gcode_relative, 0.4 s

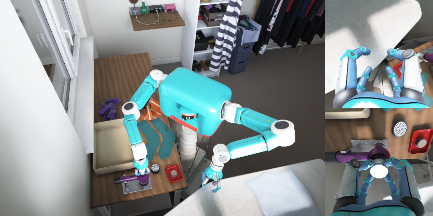R 544 -13 199, 0 0 -100, -3 100 0, 33, tips 0 -23 123, 23 0 122, 0 24 122, -23 0 122. L 440 352 280, 37 5 -93, 87 -37 32, 53, tips 0 33 123, 34 0 123, 0 -34 123, -33 0 123. Base. Camera 952 431 1382, -54 -39 -74, -58 81 0

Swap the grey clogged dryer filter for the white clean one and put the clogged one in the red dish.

T1 G91 G1 X0.8 Y-0.3 Z-10.7 A0.1 B0.0 C35.5 S18.3
T1 M100 (index) 0.0 0.0 -0.1
T1 M100 (ring) 0.1 0.0 -0.1
T2 G91 G1 X0.0 Y0.0 Z0.0 A0.0 B0.0 C0.0 S53.7
